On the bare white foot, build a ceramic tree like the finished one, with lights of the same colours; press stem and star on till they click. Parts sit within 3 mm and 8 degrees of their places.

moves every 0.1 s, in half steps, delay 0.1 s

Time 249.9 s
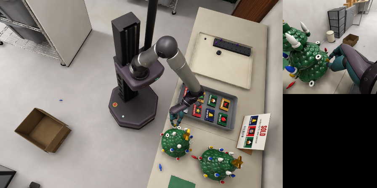C566 R564752316502570429400500497001t515536624i516559625m506545562r490542556l478542551e536654379

R498502501
hold
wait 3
R494498502
hold
hold
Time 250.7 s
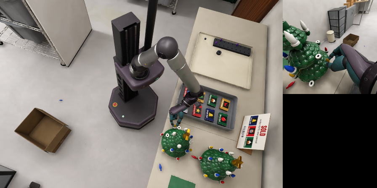C566 R564752316502570429400500497001t515536624i516559625m506545562r490542556l478542551e536654379

hold
R498500501
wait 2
R502510504
R506518504
R506522504
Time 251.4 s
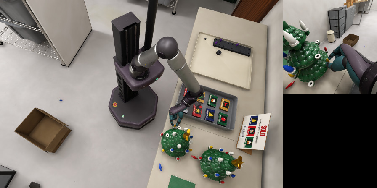C566 R564754317502570429400500497001t515536624i516559625m506545562r490542556l478542551e537654378

R503518501
R498516501
R496514502
hold
hold
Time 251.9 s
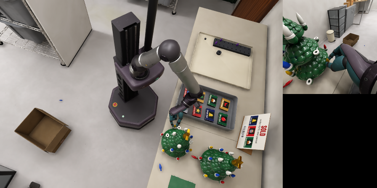C566 R564757317502570429400500497001t515536624i516559625m506545562r490542556l478542551e539656377

hold
hold
R497506499
R497512499502500499500
hold
hold
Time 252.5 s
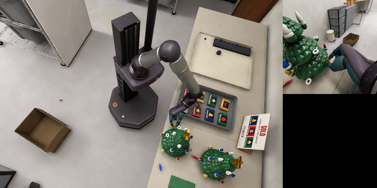C566 R564759317502570429400500497001t515536624i516559625m506545562r490542556l478542551e540656376

hold
hold
R498500501500498500500
R494500500500494500500
R489500500500490500500
R485498500500488500500
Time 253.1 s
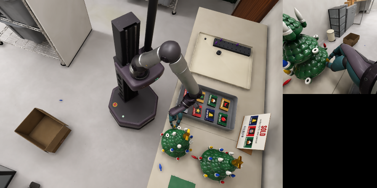C566 R564759317504571429400500494001t515536624i516559625m506545562r490542556l478542551e539656376

R483498501500486500500
R482498499500486500500
R482500499500484500500
R482498499500484500500
R482498499500484500500
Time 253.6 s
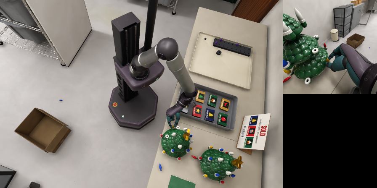C566 R561759316511571430401500484001t515536625i516559625m506545562r490542556l478542551e536654379

R482498499499486498500
R482498499499486498500
R487498499
R491500499500494500500
hold
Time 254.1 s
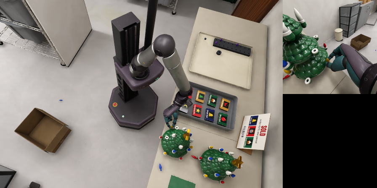C566 R559759316518570431403500475001t515536625i516559625m506545562r490542556l478542551e533652381

hold
hold
Rt501511496i502490496r500501500
Rt500504499i500497499
Rt500499500i500501500r500499500
R498500501t500497500i499503500r500499500
